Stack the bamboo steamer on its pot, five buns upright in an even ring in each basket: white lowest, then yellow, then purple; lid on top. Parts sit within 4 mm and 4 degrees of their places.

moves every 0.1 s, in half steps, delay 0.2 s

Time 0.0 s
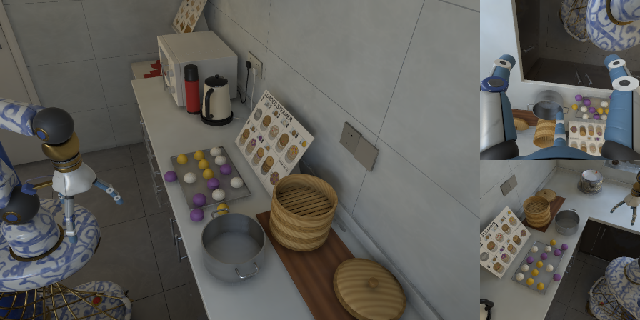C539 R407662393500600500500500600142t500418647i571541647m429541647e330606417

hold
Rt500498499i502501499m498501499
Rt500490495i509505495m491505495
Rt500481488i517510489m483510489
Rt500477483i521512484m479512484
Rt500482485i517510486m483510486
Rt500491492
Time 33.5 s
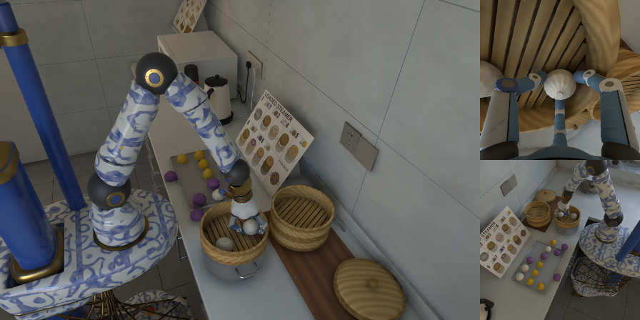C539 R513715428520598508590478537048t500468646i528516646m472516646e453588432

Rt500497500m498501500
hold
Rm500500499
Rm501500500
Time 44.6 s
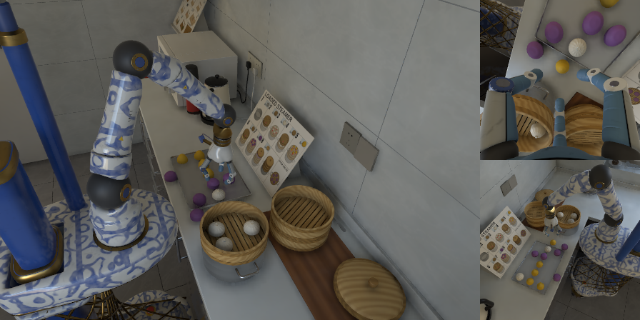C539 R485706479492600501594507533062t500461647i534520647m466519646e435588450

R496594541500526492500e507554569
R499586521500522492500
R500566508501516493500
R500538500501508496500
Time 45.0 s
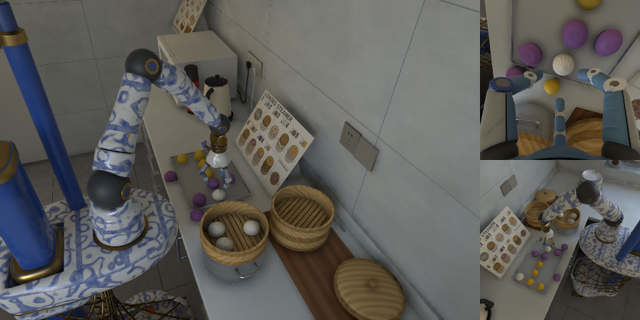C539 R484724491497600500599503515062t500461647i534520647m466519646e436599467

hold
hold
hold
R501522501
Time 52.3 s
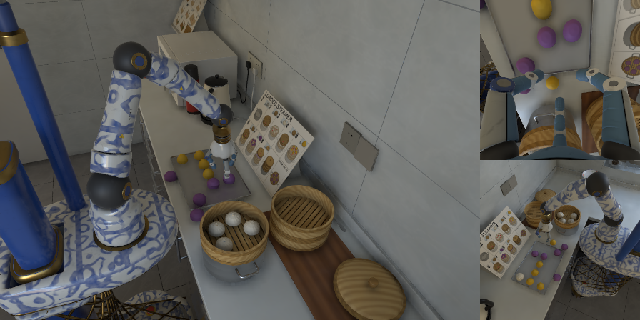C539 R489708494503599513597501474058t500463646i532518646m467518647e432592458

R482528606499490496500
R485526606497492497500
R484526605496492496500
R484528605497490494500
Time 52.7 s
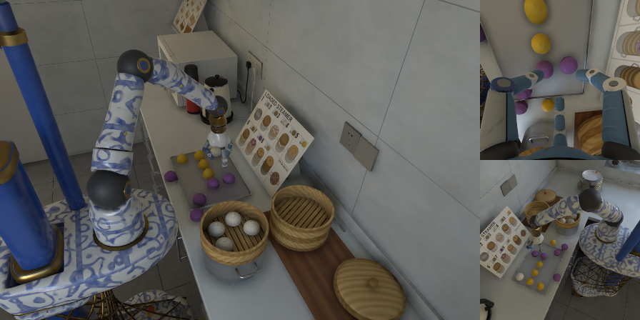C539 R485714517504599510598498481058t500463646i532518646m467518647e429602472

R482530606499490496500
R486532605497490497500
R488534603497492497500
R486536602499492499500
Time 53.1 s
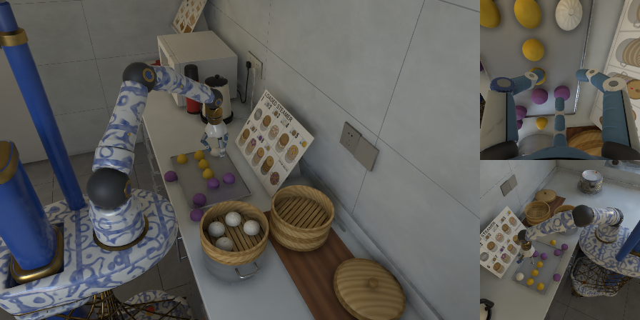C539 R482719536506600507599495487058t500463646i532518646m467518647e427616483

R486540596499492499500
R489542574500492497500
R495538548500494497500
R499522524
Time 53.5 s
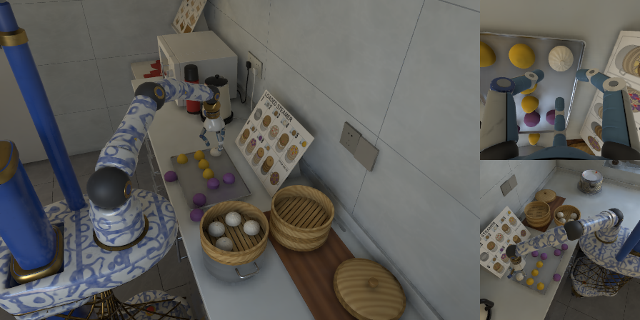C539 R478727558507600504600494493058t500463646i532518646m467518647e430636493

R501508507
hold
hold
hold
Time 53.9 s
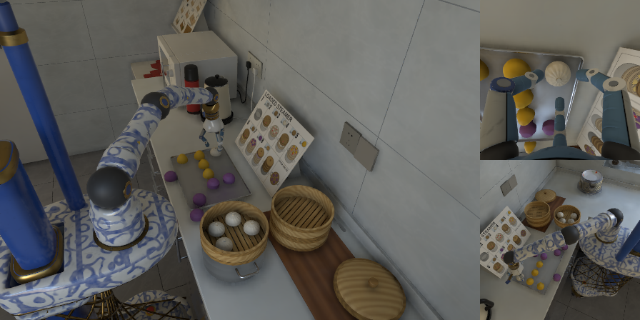C539 R477732564508600504600492495058t500463646i532518646m467518647e433646495

hold
R500522497
R499544496t500502500i498499500m503499500
R499550496t500508500i493496500m508496500
R500540497t500511500i490495500m511494500e496526504
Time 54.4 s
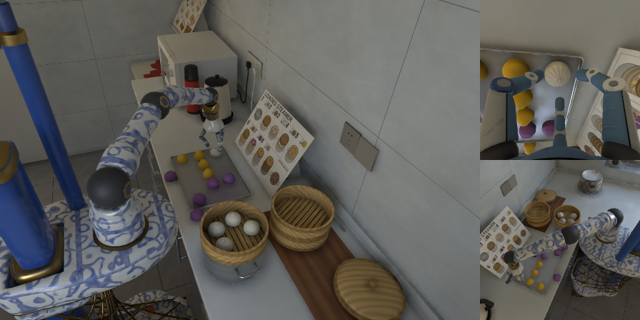C539 R477734564508600504600492495058t500463646i532518646m467518647e433646495

R500520500t500502500i497499500m504498499
R500510500t500503498i494496497m506496497
Ri493496497
Rm506497498
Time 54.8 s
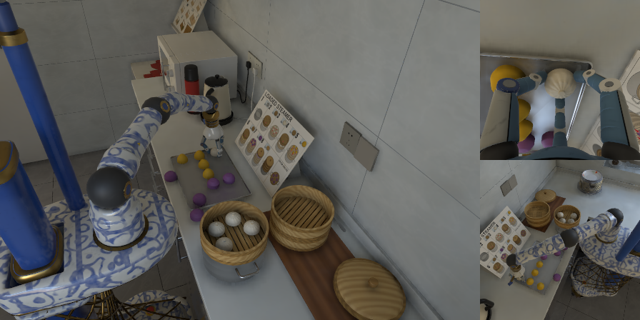C539 R477741563508600504600492495047t500469647i528516647m473516647e433651496

Rt500504499i494497498
hold
R500498500
R500478497
R501454490
R507442462500504500500
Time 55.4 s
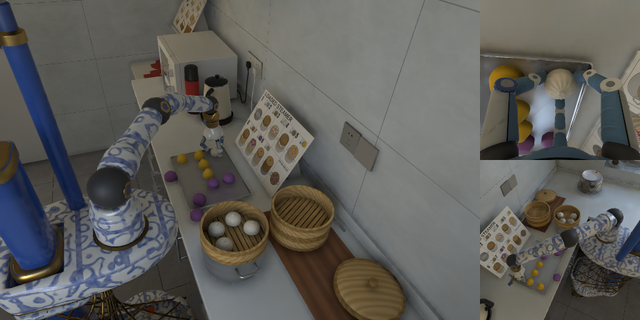C539 R477742563508600504600492495047t500468646i528516646m473515646e433651496

R512444431497510500500
R517454409497514500500
R518462402496516499500
R519464398494516500500
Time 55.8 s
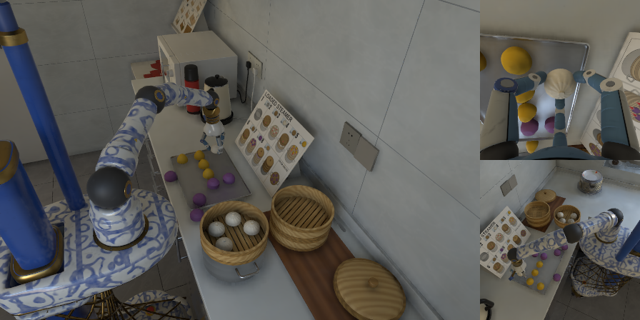C539 R479732556508600504599492492047t500468646i528516646m473515646e429637493

R521464397494516500500e486436469
R521464397496516499500
R519464398496516499500
R521464397494516500500i494496498
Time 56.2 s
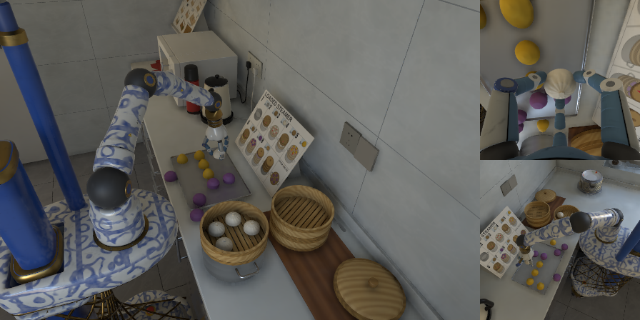C539 R483724535509600501598492481047t500468646i528516646m473515646e426620487

R521466397494516500500
R521466397494518497500
R519466398494518497500
R521464399496516499500e496462465
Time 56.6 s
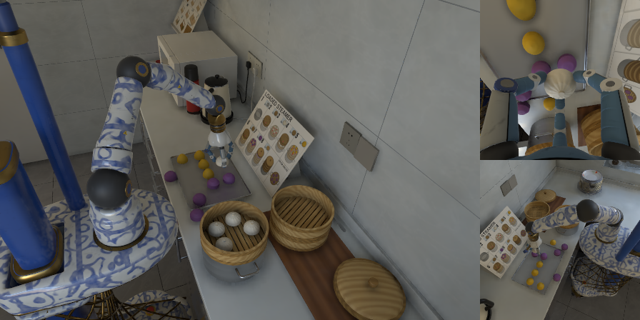C539 R487718516509600499595491472047t500468646i528515646m473515646e425608478

R522464398496516499500
R519466398496516499500
R519466398494516497500
R521466397494516497500
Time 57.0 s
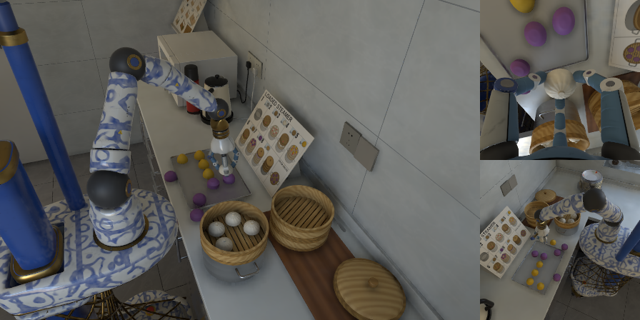C539 R492710492511599496591488459047t500468646i528515646m473515646e424599469

R522464398496518499500
R522464398496518499500
R521466397494516497500
R521468399496516496500e500482466
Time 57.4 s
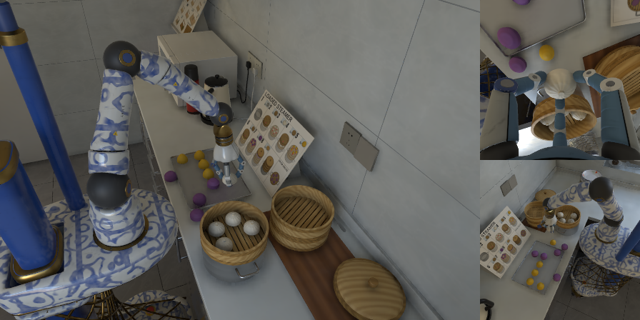C539 R495703473512599493586486451047t500468646i528515646m473515646e425592460

R521468397496516496500i494496499m505497499
R522472395496516496500
R522478395496516496500
R524486394496516499500
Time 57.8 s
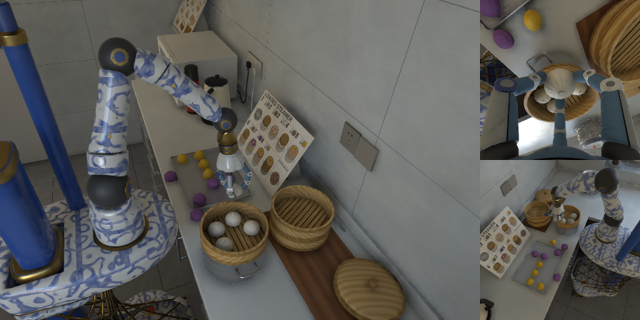C539 R500696449513599489578483440047t500468646i528515646m473515646e426587451

R522494395496516499500
R522516401496516496500
R517536415497516494500
R511548443496514496500
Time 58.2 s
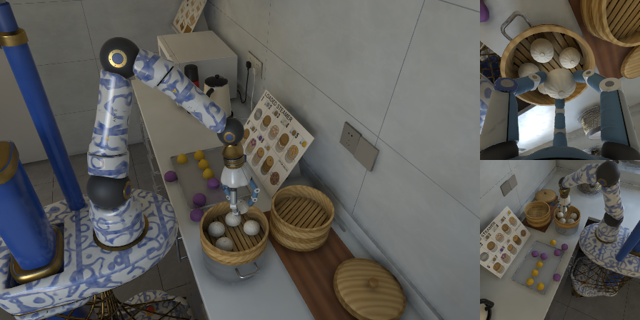C539 R505693427513598486571481432047t500468646i528515646m473515646e430585444

R506548472497510497500
R503530492
hold
R500500500
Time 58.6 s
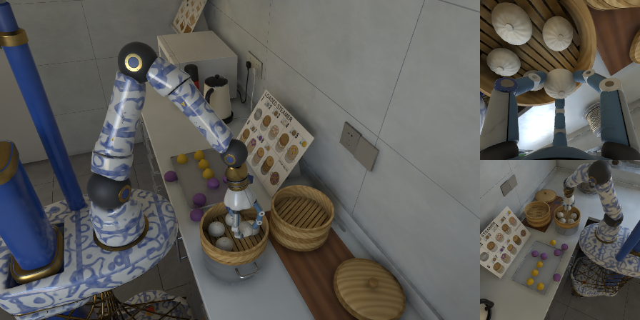C539 R507702414514598483563478426047t500468646i528515646m473515646e440588445

R500500500
R501504499
R503516497
R507532496
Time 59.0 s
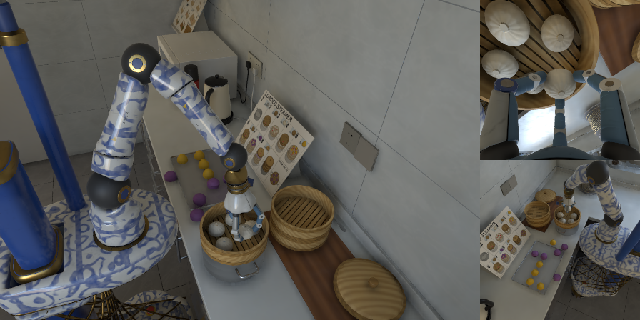C539 R507703414514597483563478425047t500468646i528515646m473515646e442588445

R508540494
R507540493
R504532493
R504524496t500503499i495497498m503497499
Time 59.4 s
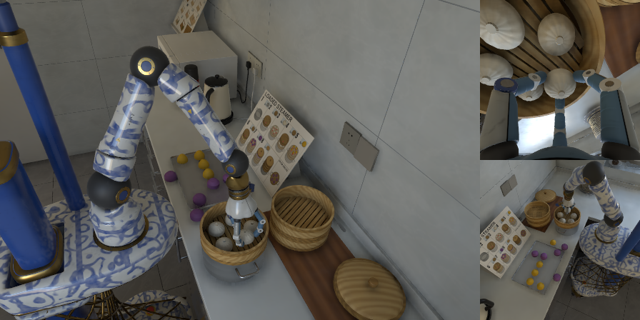C539 R509709413514597483563478425047t500468646i528515646m473515646e447591446

R501512499t500501500i498499500m501499500
R501504499t500499500i501500500m500501500
R500500500t500499500i501501500m499501500
Rt500498500i502501500m498501500
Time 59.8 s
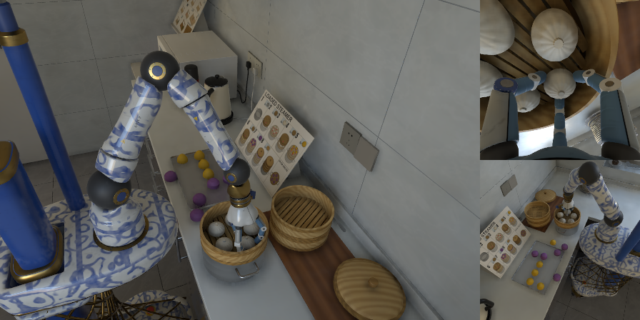C539 R510715412514597483563478425048t500467646i528515646m472515647e452593446

Rm498501500
Ri502501500
Ri501501500m498501500
Ri501501500
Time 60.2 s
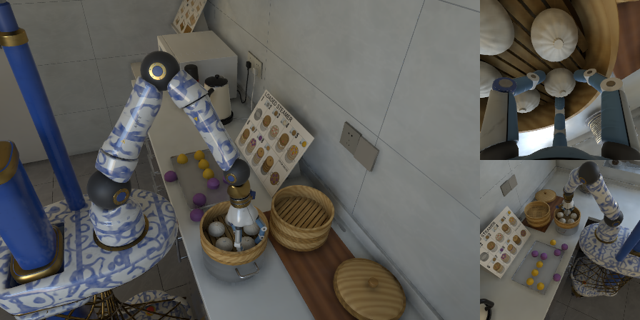C539 R510715412514597483563478425053t500465646i530517647m470517647e452593446

Rt500499500m499501500
Ri500501500
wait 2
R496472504
R493444510500498500500t500497500i503502500m497502500
R500434520499490501500t500492500i507504500m493504500
R513436527500482506500t500487501i512507500m488507500e463486503
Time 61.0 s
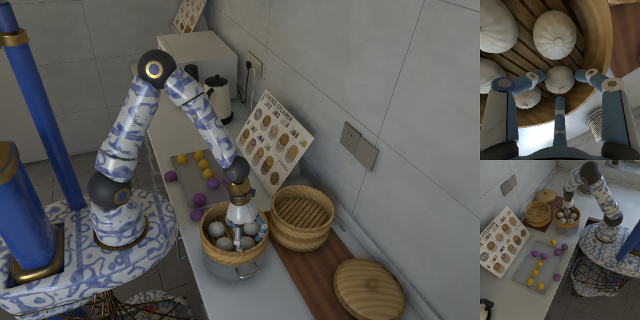C539 R509713412514598483563478425055t500464646i531518647m469518647e450592446

R531456534500474508500t500484501i514508500m486508500e490498504
R545476537499468510500t500483500i516509500m484509500
R555492538499466510500t500482500i516509500m484509500
R557500539501466510500t500484500i516509500m484509500
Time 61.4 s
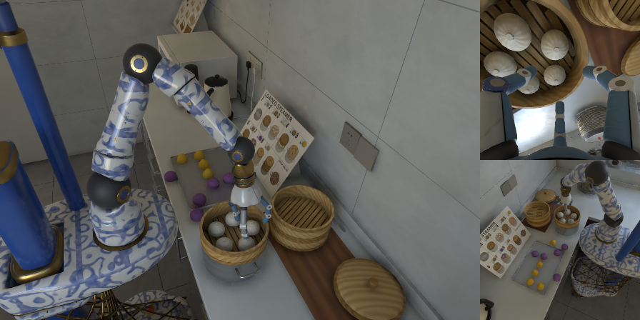C539 R512700418514598485572480434081t500451647i542524647m458524647e442588446

R555502538503466508500t500483499i515509499m485509499
R555502538503466506500t500487500i514508499m486508499
R555502538503466506500
R557504536504466507500t500495500
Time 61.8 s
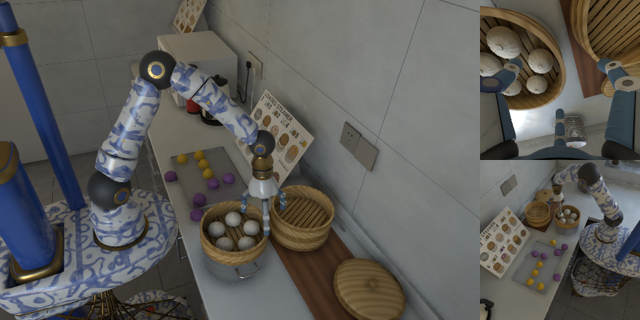C539 R525700427509599488589487457132t500426647i564537647m436537647e451593447

R557504536504466507500t500496499
R557504536503466506500t500498499
R557504539504466504500
R557506539504464504500
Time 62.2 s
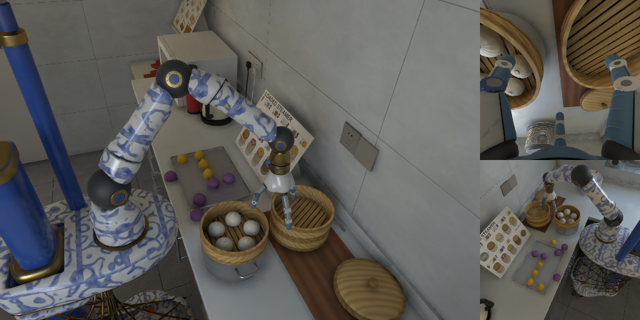C539 R535700434506599491597492477142t500418647i571541646m429541646e460599448

R555508538504464504500
R554510537504466504500
R555512538506466503500e548550500
R552518535506466503500
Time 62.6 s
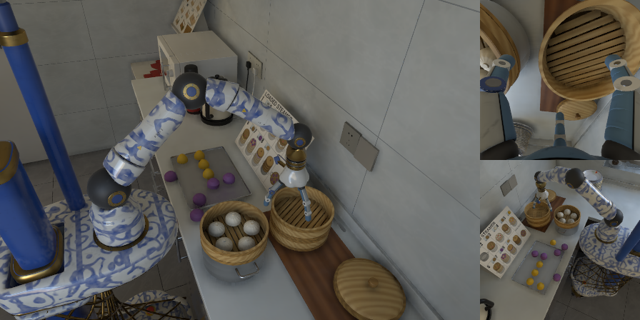C539 R547702443503600495600497503142t500418646i571541646m429541646e470607448

R544526529506468503500
R534530522506474503500
R517520511504484501500
hold
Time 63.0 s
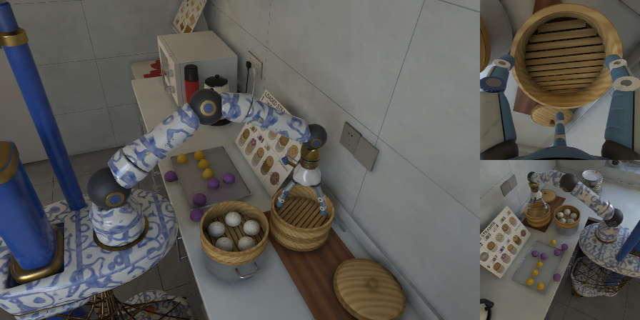C539 R558707451500600499596500529142t500418646i571541646m429541646e480618447

R500498500
hold
R501502499t500499500i501501500m499501500
R499518499
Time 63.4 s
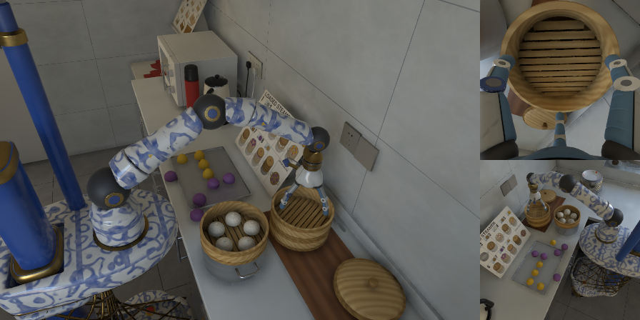C539 R559708452500600500594500534142t500418646i571541646m429541646e482621446

R499534499
R500544500
R500548500t500498499i501500499m499501499
R497540500t500495497i504502497m496502497
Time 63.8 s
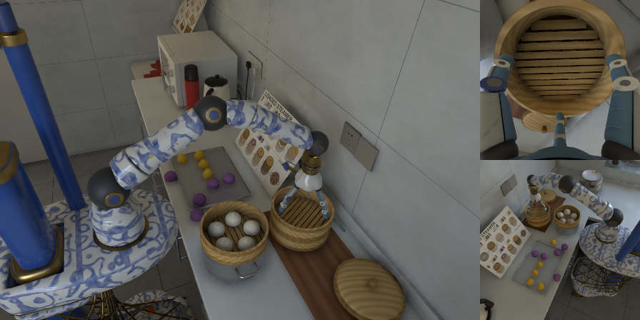C539 R560713452500600500594500534142t500417646i572542646m428542646e483622446

R497532500t500499499i501501499m499500499
R500516500t500495497i505503497m495503497
R500506500t500490494i509505494m491505494
Rt500489493i509505493m491505493
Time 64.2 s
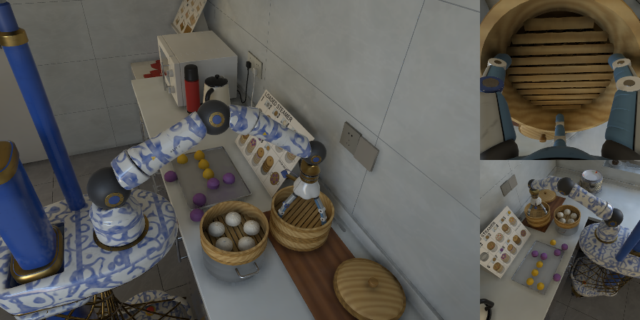C539 R559721452500600500594500534142t500414644i574543644m426543645e485626447

hold
Rm495503496
Rt500495497i504503497m494504495
Rt500494496i505503496
Ri505504496m493505494
